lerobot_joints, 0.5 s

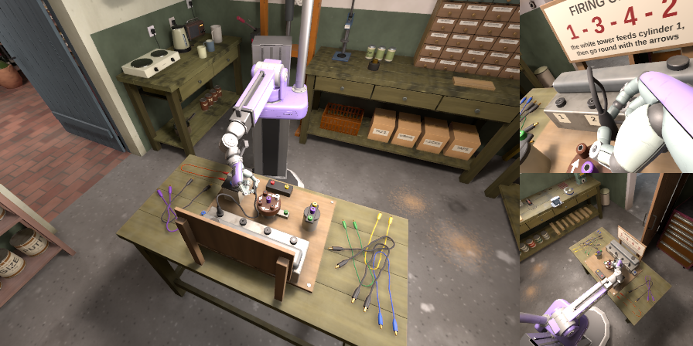R joints 15 82 43 58 -47 -5, 706 -1 1025, 23 79 -57, 95 -30 -4, 0, tips 18 35 104, 19 60 104, 7 33 70, -8 28 64, -17 31 56. Torso joints 706. Base. Camera 1309 93 1762, -69 -9 -72, -10 99 -2
{"j1.pos": 14.9, "j2.pos": 81.9, "j3.pos": 42.8, "j4.pos": 58.3, "j5.pos": -47.3, "j6.pos": -4.6, "grip.pos": 0, "thumb_x.pos": 18.5, "thumb_y.pos": 34.8, "thumb_z.pos": 103.7, "index_x.pos": 18.6, "index_y.pos": 60.3, "index_z.pos": 104.0, "middle_x.pos": 6.7, "middle_y.pos": 32.7, "middle_z.pos": 69.9, "ring_x.pos": -8.2, "ring_y.pos": 28.3, "ring_z.pos": 64.1, "little_x.pos": -17.0, "little_y.pos": 30.9, "little_z.pos": 56.1, "t1.pos": 705.6, "forward.pos": 0.0, "left.pos": 0.0, "turn_left.pos": 0.0}

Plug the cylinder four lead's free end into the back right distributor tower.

{"j1.pos": 14.2, "j2.pos": 79.3, "j3.pos": 46.7, "j4.pos": 62.7, "j5.pos": -45.6, "j6.pos": -8.2, "grip.pos": 0, "thumb_x.pos": 18.5, "thumb_y.pos": 40.3, "thumb_z.pos": 100.2, "index_x.pos": 19.6, "index_y.pos": 54.9, "index_z.pos": 101.5, "middle_x.pos": 6.7, "middle_y.pos": 32.3, "middle_z.pos": 70.0, "ring_x.pos": -8.2, "ring_y.pos": 28.4, "ring_z.pos": 63.1, "little_x.pos": -15.9, "little_y.pos": 30.6, "little_z.pos": 57.6, "t1.pos": 705.6, "forward.pos": -0.2, "left.pos": 0.1, "turn_left.pos": 0.0}
